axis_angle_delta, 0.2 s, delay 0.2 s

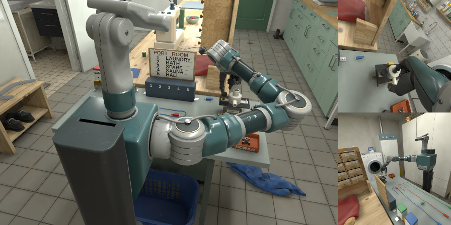R 563 -272 1048, 1 0 -100, 79 -62 0, 21, tips 15 22 124, 15 72 126, 6 44 74, -10 40 66, -22 39 60. Base. Camera -380 -223 1558, 80 18 -58, 22 -97 0

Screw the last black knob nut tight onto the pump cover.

position: -6.0 -0.9 -3.6; rotation: 0.00 0.00 1.00 16.3; thumb: 0.0 0.0 0.0; index: 0.0 0.0 0.0; middle: 0.0 0.0 0.0; ring: 0.0 0.0 0.0; little: 0.0 0.0 0.0
base: 0.0 0.0 0.0
